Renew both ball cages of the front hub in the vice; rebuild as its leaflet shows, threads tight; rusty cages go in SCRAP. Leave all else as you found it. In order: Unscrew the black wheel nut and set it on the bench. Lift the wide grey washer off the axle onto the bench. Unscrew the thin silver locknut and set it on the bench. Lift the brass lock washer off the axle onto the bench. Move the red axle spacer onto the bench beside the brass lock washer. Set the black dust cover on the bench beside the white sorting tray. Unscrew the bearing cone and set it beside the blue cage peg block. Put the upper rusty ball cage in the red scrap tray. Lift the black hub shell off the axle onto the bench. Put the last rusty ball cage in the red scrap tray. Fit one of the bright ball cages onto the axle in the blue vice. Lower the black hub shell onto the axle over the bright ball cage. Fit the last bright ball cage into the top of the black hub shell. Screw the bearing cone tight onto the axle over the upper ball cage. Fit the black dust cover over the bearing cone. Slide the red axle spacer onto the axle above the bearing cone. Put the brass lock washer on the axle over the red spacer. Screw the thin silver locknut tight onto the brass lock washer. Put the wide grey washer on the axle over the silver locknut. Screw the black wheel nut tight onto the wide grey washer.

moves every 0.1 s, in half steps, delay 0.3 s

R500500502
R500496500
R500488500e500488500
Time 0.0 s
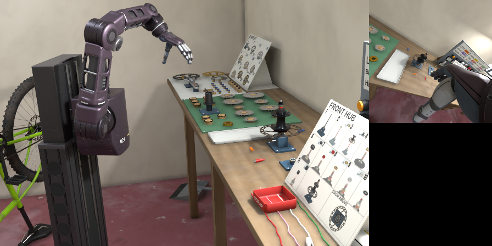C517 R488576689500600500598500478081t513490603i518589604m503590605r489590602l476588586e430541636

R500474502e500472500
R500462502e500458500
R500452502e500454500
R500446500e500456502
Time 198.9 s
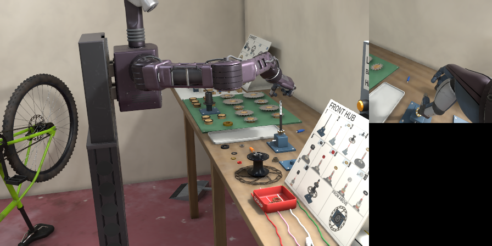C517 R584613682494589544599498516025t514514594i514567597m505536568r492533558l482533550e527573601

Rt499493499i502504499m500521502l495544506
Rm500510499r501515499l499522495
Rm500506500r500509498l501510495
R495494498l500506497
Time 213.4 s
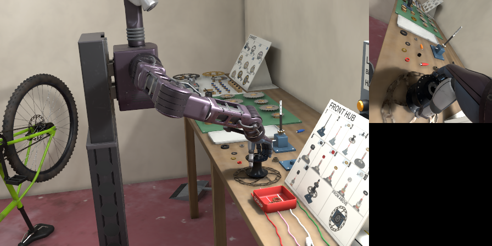C517 R550650619495600502552500586067t512498604i518585605m503569605r490568602l477572592e487581571

Rr500497500
hold
R499492503
R499482503r501500500
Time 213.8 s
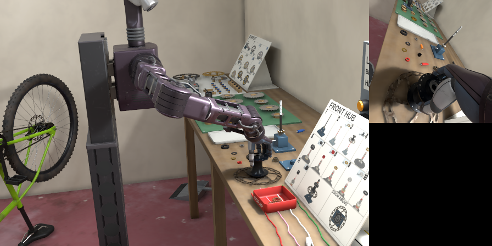C517 R550650619495600502552500586060t513507604i518584605m503575605r489574602l477576592e487581571

R499468503
R499454503
R501434502
R501420502
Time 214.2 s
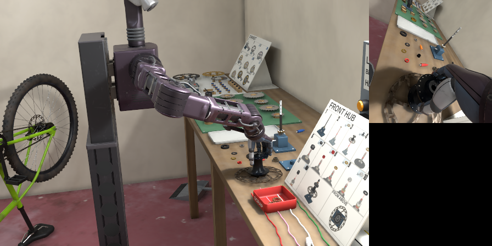C517 R550648619495600502552500586061t513506604i518584605m503574605r490573602l477575592e486581571

R499412503
R499410503i498492501r500498500
R499408503
R499410503
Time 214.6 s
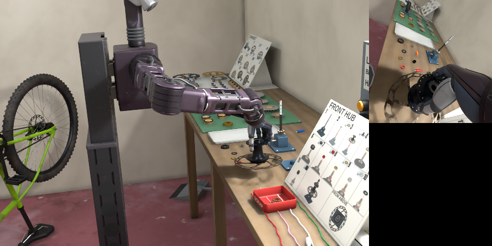C517 R550634619496600502552500586061t512506604i518584605m503574605r490573602l477575592e483579570

R499412503
R499418503
R499430504m501497499r499500500
R499442504
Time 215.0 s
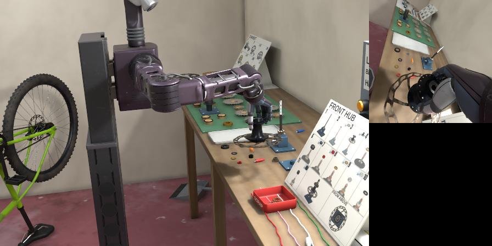C517 R550616619496600502552500586060t513506604i517583605m503574605r490573602l477575592e482577570

R501458502
R501470502
R499484503
hold
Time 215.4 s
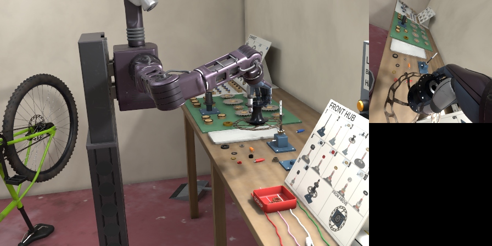C517 R550603619496600502552500586060t512506604i517583605m503574605r489573602l477575592e484575571

Rt499513499m501497500r501499500
hold
hold
hold
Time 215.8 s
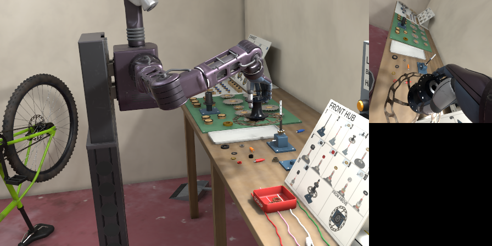C517 R550600619495600502552500586060t512506604i517583605m503574605r489573602l477575592e485575571

R504498511
R511496524
R519494542
R524494557
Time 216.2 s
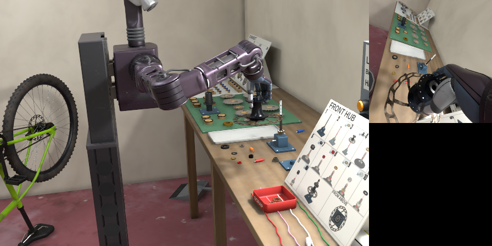C517 R550600619495600502552500586060t511506604i517583605m504574605r489573602l477575592e485575571

R530494566
R531494570
R531494570
R531494570
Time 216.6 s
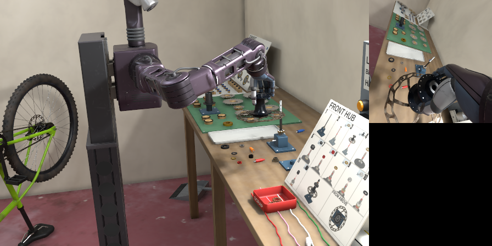C517 R554600628495600502552501586060t511506604i517583605m504574605r489573602l477575592e491575573

R532494572t501512500i500492502m500497500
R532496572
R532496572
R531498570e548490540
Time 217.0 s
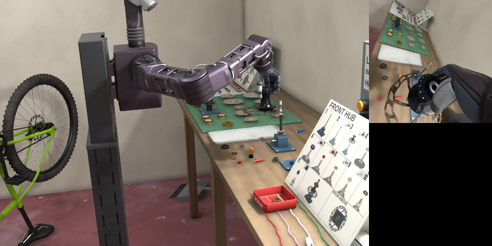C517 R561599642495600502552501586060t511507604i517583605m504574605r489573602l477575592e503575579

R531498570
R531496570
R529498570
R529500570
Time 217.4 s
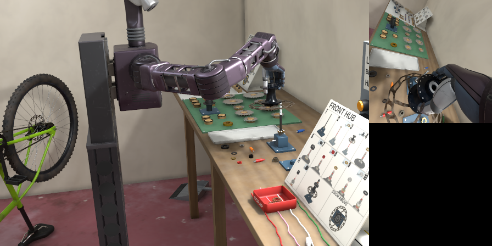C517 R568599656495600502552501586060t512506604i518584605m503574605r490573602l477575592e515574588

R529500570
R528500567
R525500559t502513499
R519500548
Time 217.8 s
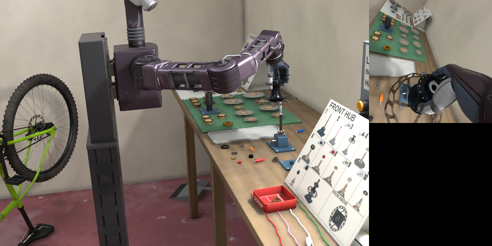C517 R575599670495600502552501586060t512506604i518584605m503574605r490573602l477575592e525573598

R514498533
R508498523
hold
R498496505
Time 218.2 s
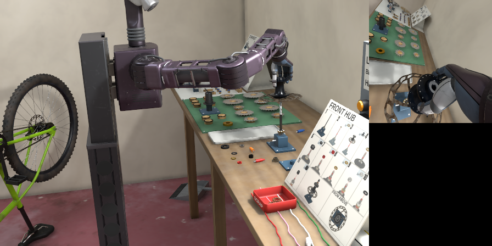C517 R581600682495600502552501586060t513507604i518584605m503574605r490573602l477575592e532573609

hold
hold
hold
hold
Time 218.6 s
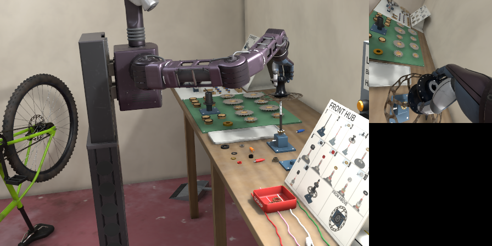C517 R582600683495600502552501586060t513507604i518584605m503574605r490573602l477575592e533573611

hold
R496498501
Rt500512500i498491501
hold
R496496501
hold
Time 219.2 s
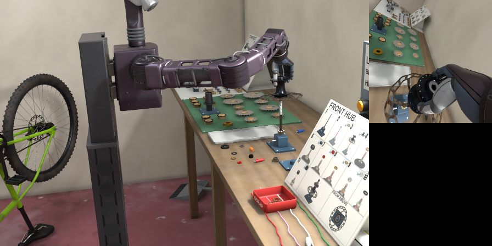C517 R581600683495600502552500586060t513507604i518584605m503574605r490573602l477575592e533573611

hold
R498504501
R498512501
R498520501
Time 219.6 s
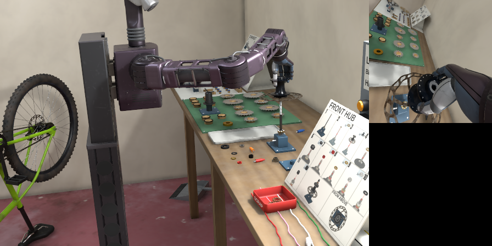C517 R581600683495600502552500586059t513506604i517583605m503574605r490573602l477575592e533573611

R499520503t499512499
R499520503e495506493
R498518501502500499500e498508494
R497516499504500501500e494512489
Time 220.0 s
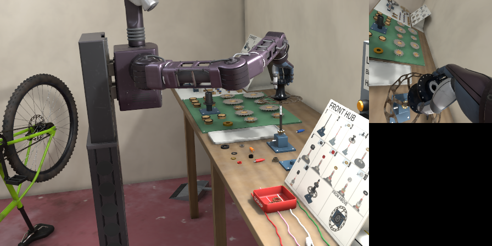C517 R582603683495600502552501586059t513506604i517583605m503574605r490573602l477575592e533574611

R499514498506500500500e494510489
hold
R498500501
hold
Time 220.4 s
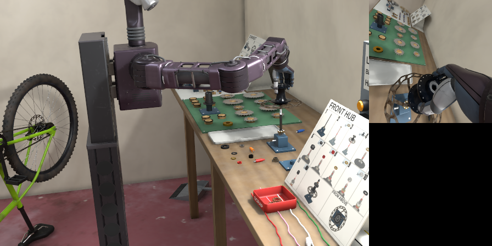C517 R582607683495600504552499586059t512507604i517583605m503574605r490573602l477575592e532576610

hold
R497506499503500503500
R497516499508500504500t500512500i500493502
R497526499
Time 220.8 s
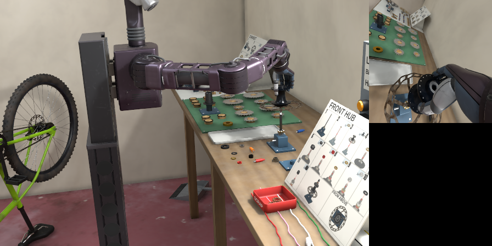C517 R582608683495600506552498586059t512507604i517582605m503574605r490573602l477575592e532577609

R498532501504500501500
R496542501
R496550501500500500500
R496554501
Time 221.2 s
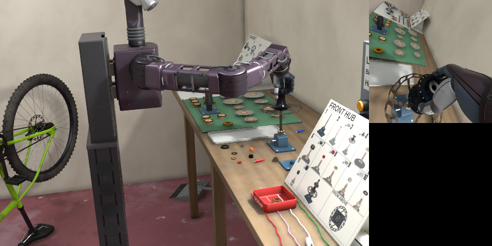C517 R582612682493599509552496585060t512506604i518584605m503574605r490573602l477575592e531579608

R498552501
R499546503
R498540501
R496528501t502512500i499491501
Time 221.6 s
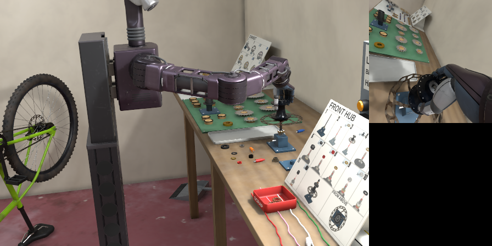C517 R582623682493599510552496585060t511506604i518584605m503574605r490573602l477575592e531585608

R496518501
R498512501
R499510503t501510500i499495501m500498500
R499506503t500503500i500499501m500499500
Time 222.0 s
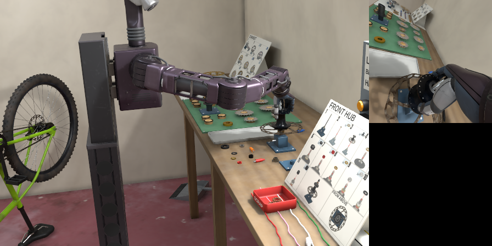C517 R582631682493599510552496585060t512506604i518583605m503574605r490573602l477575592e530589608

Rt499499500i500501500m500501500r500501500l500501500
Rt499497500i500502500m500503500r500504500l500503499
Rt500495500i500503499m500505500r500506500l500505498
Rt500483498i500504499m500516500r500516500l499512494
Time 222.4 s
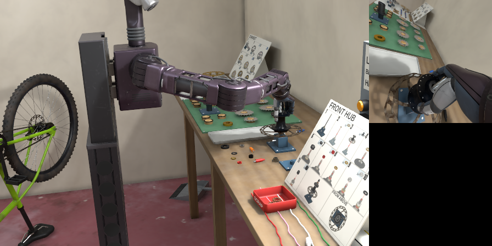C517 R582633682493599510552495585061t513505604i518585605m503574605r490573602l477576592e530590608

Rt501484498i500504499m500513500
Rt501490499i500502500l500507496
Rl500504498
hold
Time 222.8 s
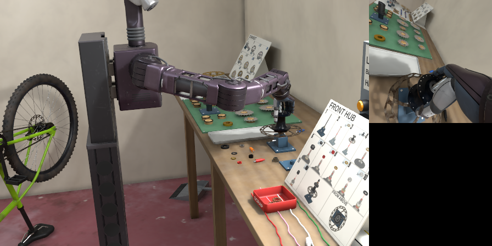C517 R582633682493599509552495585080t512494604i518589604m503585605r489584603l477582589e530590608

Rt500501500l499503498
Rt500501500
hold
hold
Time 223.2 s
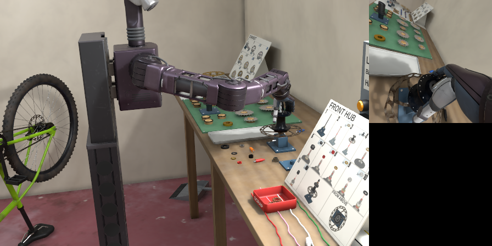C517 R582633682493599509552496585081t513488603i518590604m503590605r489590602l477587586e530590608

hold
R496484501
R496464501
R498436501e502468495
R499418503e506458500
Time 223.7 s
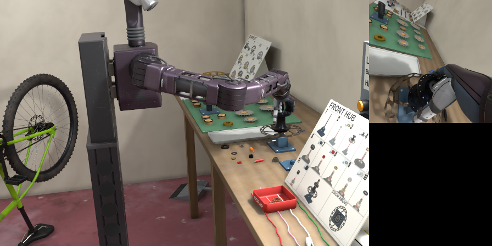C517 R582633682493599509552496586081t513489603i518590604m503590605r489590602l477585587e530590608

R497414503e504458499
R497422503e502462499
R499444503
R499462503
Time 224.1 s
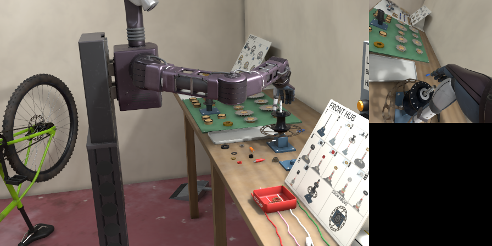C517 R582620682493599509552495585081t513489603i518590604m503590605r489590602l477586587e531585608

R497482503
R496492501
hold
hold
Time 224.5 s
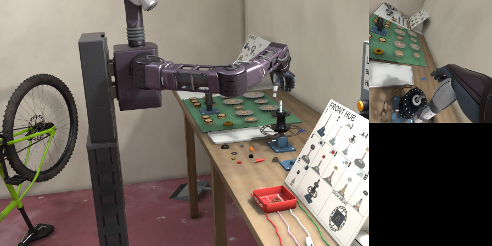C517 R582609682493599510552495585081t513489603i518590604m503590605r489590602l477586587e531579608

hold
Ri499499500m500499500
Ri498499500m500487500r500494501l500501500
Ri497500500m501460488r500468497l501484505
Ri496500500m501453471r501447475l504458498
Rm502463461r502453458l506447476
Rm501484469r502476461l504464460
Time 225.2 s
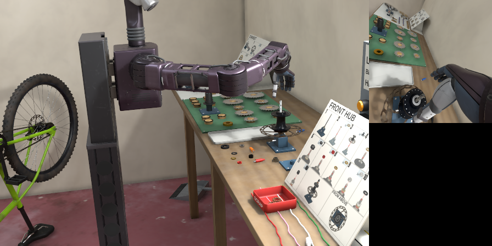C517 R582609682493599509552495585081t513489603i517589604m503587605r490589602l477587586e531578608

Ri499500500r500496477l502486468
Rr500499493l500501485
Rm500499498r500500498l500501496
Rr501500498l500501497
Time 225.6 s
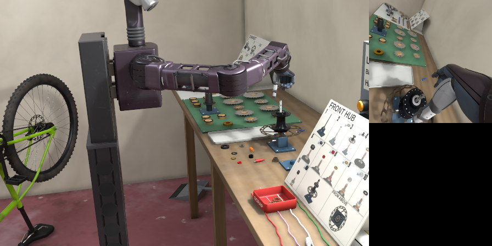C517 R582609682493599510552495585061t513489603i514589604m505538568r491534566l482533567e531578608

R499494498t500507501i499492501r500500497
R502486493500504500500t500513497i499489496r500500497
R508482476503508501500t500517489i500488493
R517490452503512503500t500514487i501488486
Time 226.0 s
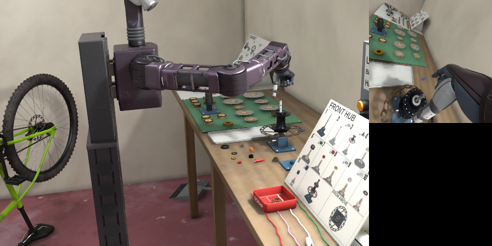C517 R582609682493599509552496586060t513490603i513589604m505536563r492534558l482533551e531578608

R526502429504518505500t500510490i501489490
R531512419506524506500t500502498i500496498
R530520417506528506500t500503499i500499501m500500499r500500499l501500499
R529528420506530506500t500504499i500497499m500501500r501500500l500499500
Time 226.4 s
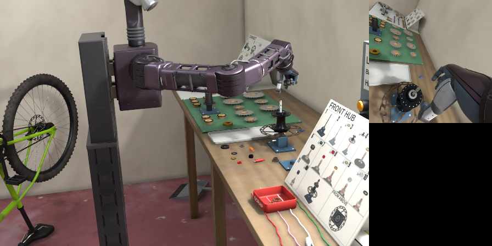C517 R585607675492599512557495582033t513508593i513571595m505536562r491534555l482533550e530578606

R528536424506532506500i500499498r500501500e477514470
R525548427507532508500i500501498r500500501e478516474
R523558434509534507500t500500499i500498499e479518476
R520570442509536507500t500502499i501494498m500499499r500500499l501501499
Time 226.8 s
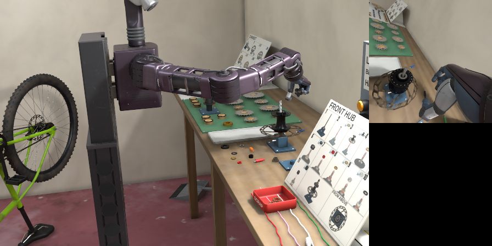C517 R591612658490598518573494568026t513513591i513566593m505537562r492534555l482533550e525581599

R518576454507534508500t500499500i500499500m500499500r500500499l501500500
R514582461507532508500t500502500i500498500m500500499l500500499
R509586471506530506500t500499501i499501501m500500501r500500501l500500501
R505588479506530504500
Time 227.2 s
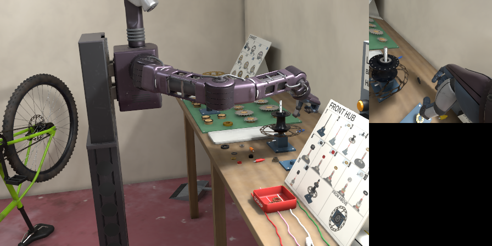C517 R596625645490596527587495548022t513515590i514563591m505537562r492534555l482533550e521584594

R504586486506526504500i500501500
R502584493506522504500
R499574496503516503500
R497552499501510502500l500500499
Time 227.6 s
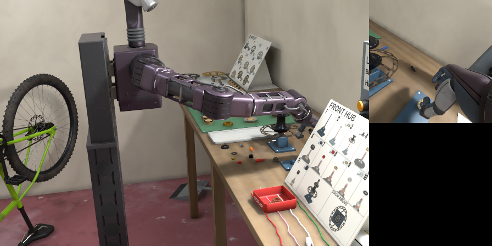C517 R599642639492594534596498529023t513515591i513564592m505536563r492534556l482533550e519592593

R498528501
R499512503
hold
hold
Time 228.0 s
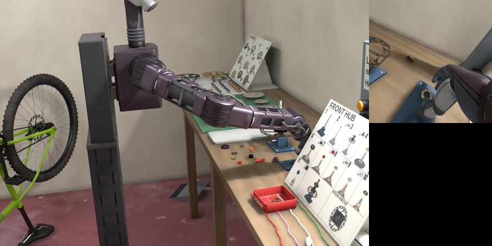C517 R599656638493593537598500519024t513514591i513564591m505536563r492534556l482533550e519598595

hold
R494504500
R491512499
R494514500e498500501
R496512501t501505499i501495500
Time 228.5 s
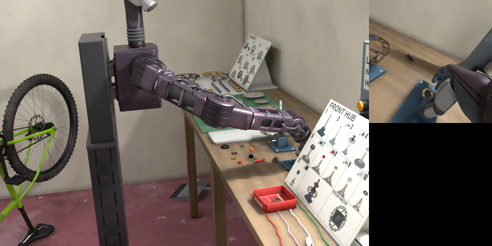C517 R599657639493593537598500519024t513514591i513564591m505536563r492534556l482533550e519599595

R499506503
Ri500495500
Rt500502500i500495500
Ri500495500
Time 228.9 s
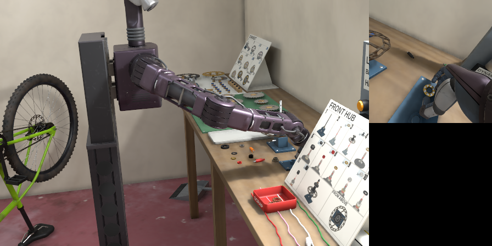C517 R598660638493593537598500519021t514516591i514562591m505536563r492534556l482533550e519599595

Rt500502500i501495500
Rt500503500i500495500
Rt500504500i500499500
Rt500501500i500499499m500500499
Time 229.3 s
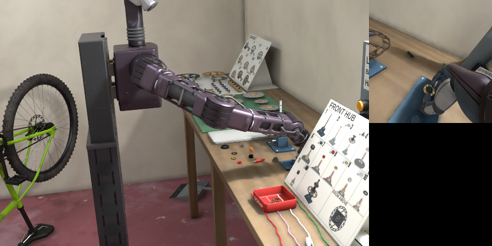C517 R598660638493593537598500519014t514519590i514556592m505536563r492534556l482533550e519599596

Rt500503499i501496498m500500498r500500498l500500499
Ri501495498m500500497l501500498
R498492501t501504498i501494498m500500497r500500497
R498482501t500503499i500495499m500500497l501500498
R498474501t500502499i500496499m500500497r500500498l500500498
R499466503r500500498
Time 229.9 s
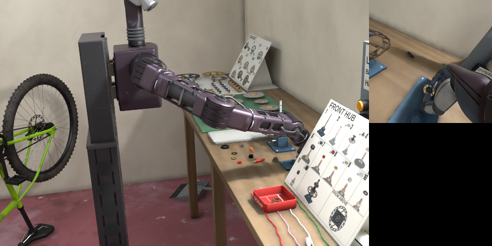C517 R598660638493593537598500519012t514521591i515555592m505537561r492534554l482533549e519599596

R498446505500496500500l500501499
R495424510500492500500r500501499
R492396520500488500500
R487380534500484500500
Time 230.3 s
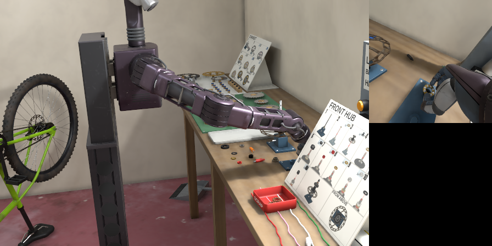C517 R598655638493593536598500519012t515521591i514555592m505537557r492534552l482533547e518597594

R479378556500480500500e510450499
R474390577500478500500
R468410596501478502500i501495498r500500499
R463430611501478502500t499503498m500501499l500500499
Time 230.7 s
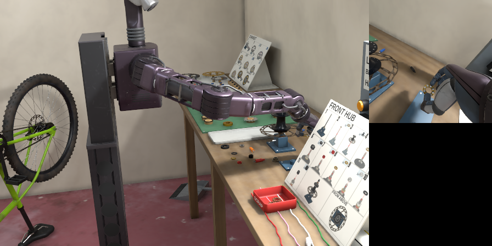C517 R597636642490593536596500526012t515521591i514555592m505537557r492535551l482534546e518590592

R460452616500478500500m500501498r500501498
R462470613500482500500l500500498e530484538
R466484597500486500500m500500498
R472494578500490500500r499500499l500501499
